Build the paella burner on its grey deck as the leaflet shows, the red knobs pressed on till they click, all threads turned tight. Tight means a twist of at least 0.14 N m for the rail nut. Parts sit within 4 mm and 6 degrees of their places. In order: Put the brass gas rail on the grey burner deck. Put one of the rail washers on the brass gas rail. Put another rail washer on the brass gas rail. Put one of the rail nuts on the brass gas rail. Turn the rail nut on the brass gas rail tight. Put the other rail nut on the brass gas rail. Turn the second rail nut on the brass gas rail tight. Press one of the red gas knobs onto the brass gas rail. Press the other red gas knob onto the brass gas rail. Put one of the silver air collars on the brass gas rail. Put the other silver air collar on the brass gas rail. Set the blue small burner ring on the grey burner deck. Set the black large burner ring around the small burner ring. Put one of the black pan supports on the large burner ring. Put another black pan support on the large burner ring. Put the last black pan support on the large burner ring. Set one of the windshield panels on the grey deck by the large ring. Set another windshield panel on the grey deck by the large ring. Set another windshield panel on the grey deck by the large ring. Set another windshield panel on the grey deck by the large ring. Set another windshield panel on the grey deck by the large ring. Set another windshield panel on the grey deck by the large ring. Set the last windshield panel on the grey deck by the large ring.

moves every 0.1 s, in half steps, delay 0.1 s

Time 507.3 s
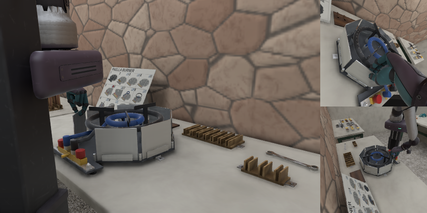C512 R419555493506600496600494503000t515540624i524554625m506553626r490543556l478542551e425428474

hold
hold
R502500498
R502504498
R502510498
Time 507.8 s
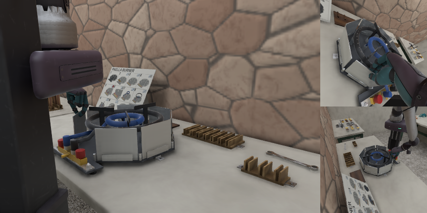C512 R419556493506600496600494503000t515540624i524554625m506553626r490543556l478542551e425428475

R502512498
R502512498
R500510498
R500506498
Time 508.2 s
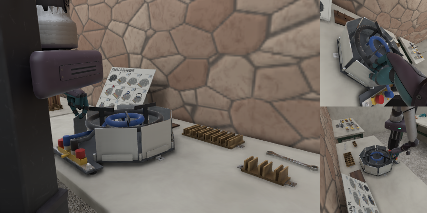C512 R419558493506600496600494503000t515540624i524554625m506553626r490543556l478542551e425430475

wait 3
R502500496t500509497i499496498m499495497
Rt500499500i500499500m500499500
Rt500498500i500502500m500502500
Rt500496500i500504500m500504500
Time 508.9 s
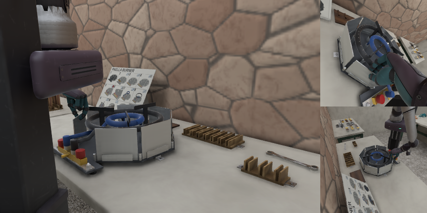C512 R419559493506600496600494503000t515539625i524554625m506553626r490543556l478542551e425431476

R502498498t500493500i501509500m500510500r500499502l500499501
Ri500507501m500508500r500500504l501498505
Rt500496500i499503501r500499504l500499503
Rt500499500i499500500m500501500l501498503
